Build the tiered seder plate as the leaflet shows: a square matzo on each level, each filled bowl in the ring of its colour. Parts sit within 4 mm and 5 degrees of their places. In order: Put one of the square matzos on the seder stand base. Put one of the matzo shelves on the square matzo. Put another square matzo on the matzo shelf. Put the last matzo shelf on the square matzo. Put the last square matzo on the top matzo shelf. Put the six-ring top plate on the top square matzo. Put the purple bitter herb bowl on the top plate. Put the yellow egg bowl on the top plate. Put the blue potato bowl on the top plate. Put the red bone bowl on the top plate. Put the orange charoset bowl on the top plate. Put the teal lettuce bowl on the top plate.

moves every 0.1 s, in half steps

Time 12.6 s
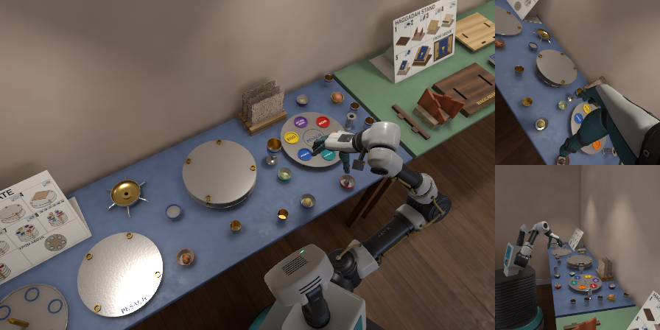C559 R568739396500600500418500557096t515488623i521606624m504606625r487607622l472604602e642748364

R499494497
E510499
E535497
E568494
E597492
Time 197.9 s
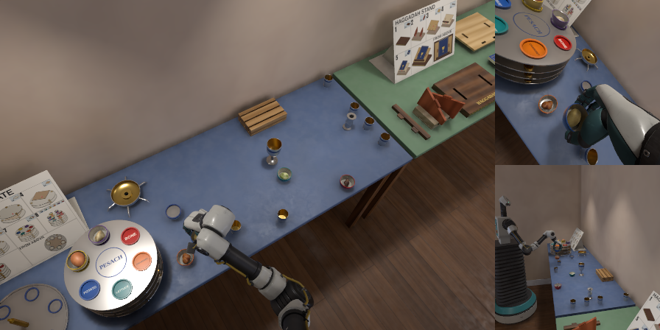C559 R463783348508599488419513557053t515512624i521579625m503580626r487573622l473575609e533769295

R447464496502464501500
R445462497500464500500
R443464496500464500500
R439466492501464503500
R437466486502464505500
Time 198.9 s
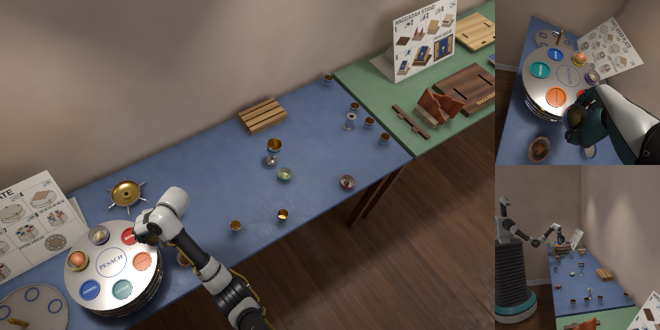C559 R429771340507600494400507496053t515512624i521579625m503580626r487573622l473575609e493760294

R416496445502466505500
R414498440502468505500
R416498436502468505500
R418496433502468505500
R419496431502468505500t502518498
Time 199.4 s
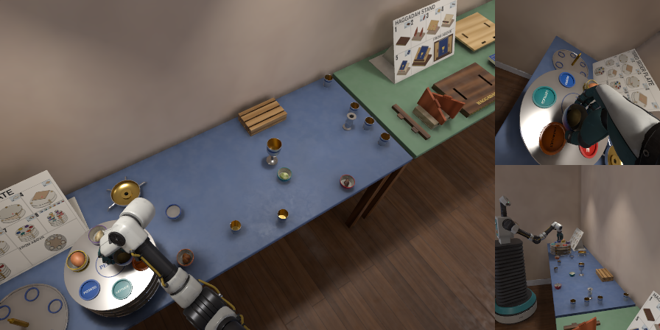C559 R409771327505600497405504470053t515512624i521579625m503580626r487573622l473575609e475753284

R422496430502470505500
R425496429503470506500
R433496431504472505500
R442496439503474504500
R459494455503482504500
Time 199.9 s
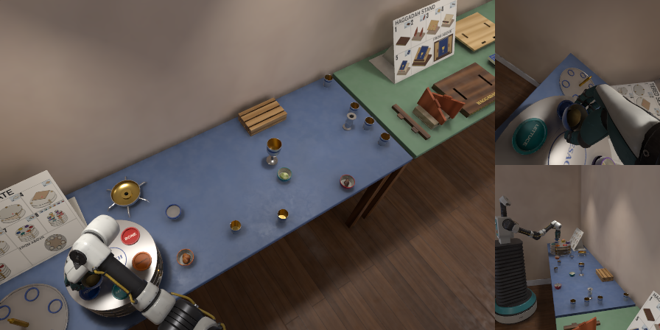C559 R388771309501600500417501444053t516512624i521579625m503580626r487573622l473575609e463745275

R475494470503488504500
R491496484
hold
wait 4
R501496498
hold
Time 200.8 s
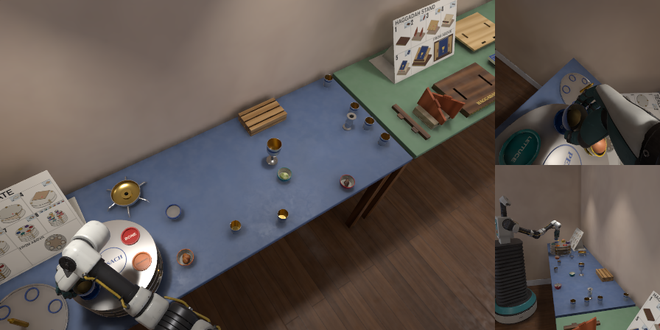C559 R385771305500600501420500440053t516512624i521579625m503580626r487573622l473575609e461743273

R501496498
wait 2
R502504496498500499500
R500512496
R500522496
R499528493
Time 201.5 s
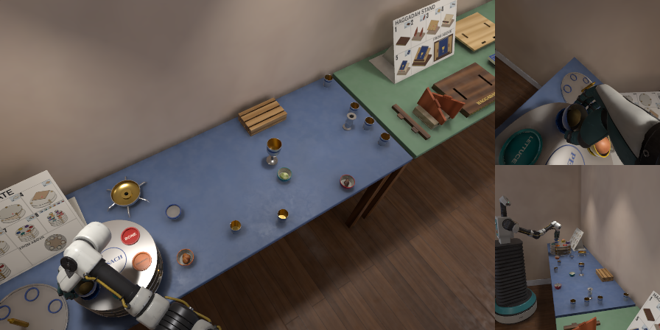C559 R385774305500600500420500439053t516512624i521579625m503580626r487573622l473575609e461743273

R499528493
R500524496
R501516498
R501510498t500514499i499492499m501495499
Rt500505500i500497500m500498500
